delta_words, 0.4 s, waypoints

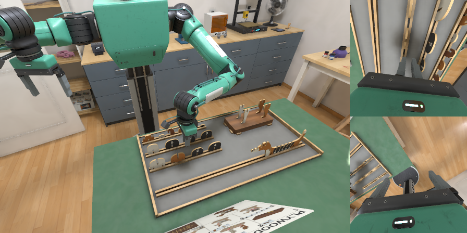R -427 297 503, 0 100 1, -100 0 7, 110. L 30 569 514, 1 100 1, -32 0 95, 16. Base. Camera 687, -2 64 77, 100 3 0

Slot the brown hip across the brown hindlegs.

R right 0 L left 41 down 22 near 31 tipaway 0 B500500500
